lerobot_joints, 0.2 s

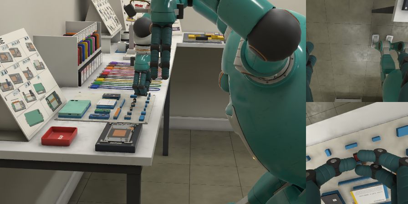R joints 137 86 -111 127 -81 69 167, 425 -242 808, 0 0 -100, 23 97 0, 0, tips 0 -10 130, 12 8 132, -12 4 130. L joints 133 117 -63 122 -55 115 -47, 321 382 1038, 0 0 -100, 0 -100 0, 126, tips 0 75 145, 12 -74 147, -12 -74 147. Torso joints 338. Base. Camera 250 1468 1251, 8 -96 -26, -100 -9 2
{"right_j1.pos": 136.9, "right_j2.pos": 85.8, "right_j3.pos": -111.2, "right_j4.pos": 127.0, "right_j5.pos": -80.8, "right_j6.pos": 68.8, "right_j7.pos": 167.0, "right_grip.pos": 0, "right_thumb_x.pos": 0.0, "right_thumb_y.pos": -9.6, "right_thumb_z.pos": 129.9, "right_index_x.pos": 11.5, "right_index_y.pos": 8.3, "right_index_z.pos": 131.8, "right_middle_x.pos": -11.5, "right_middle_y.pos": 4.0, "right_middle_z.pos": 129.9, "left_j1.pos": 132.8, "left_j2.pos": 117.4, "left_j3.pos": -63.5, "left_j4.pos": 121.8, "left_j5.pos": -55.2, "left_j6.pos": 114.9, "left_j7.pos": -47.1, "left_grip.pos": 100, "left_thumb_x.pos": 0.0, "left_thumb_y.pos": 75.1, "left_thumb_z.pos": 145.4, "left_index_x.pos": 11.5, "left_index_y.pos": -74.0, "left_index_z.pos": 146.6, "left_middle_x.pos": -11.5, "left_middle_y.pos": -74.0, "left_middle_z.pos": 146.6, "t1.pos": 337.6, "forward.pos": 0.0, "left.pos": 0.0, "turn_left.pos": 0.0}

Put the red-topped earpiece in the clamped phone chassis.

{"right_j1.pos": 142.8, "right_j2.pos": 78.5, "right_j3.pos": -116.4, "right_j4.pos": 126.1, "right_j5.pos": -78.3, "right_j6.pos": 65.2, "right_j7.pos": 172.0, "right_grip.pos": 0, "right_thumb_x.pos": 0.0, "right_thumb_y.pos": -8.1, "right_thumb_z.pos": 128.3, "right_index_x.pos": 11.5, "right_index_y.pos": 5.4, "right_index_z.pos": 129.9, "right_middle_x.pos": -11.5, "right_middle_y.pos": 3.9, "right_middle_z.pos": 129.9, "left_j1.pos": 132.9, "left_j2.pos": 117.4, "left_j3.pos": -63.4, "left_j4.pos": 121.8, "left_j5.pos": -55.2, "left_j6.pos": 114.9, "left_j7.pos": -47.0, "left_grip.pos": 100, "left_thumb_x.pos": 0.0, "left_thumb_y.pos": 75.1, "left_thumb_z.pos": 145.4, "left_index_x.pos": 11.5, "left_index_y.pos": -74.0, "left_index_z.pos": 146.6, "left_middle_x.pos": -11.5, "left_middle_y.pos": -74.0, "left_middle_z.pos": 146.6, "t1.pos": 337.7, "forward.pos": -0.2, "left.pos": 0.0, "turn_left.pos": 0.0}
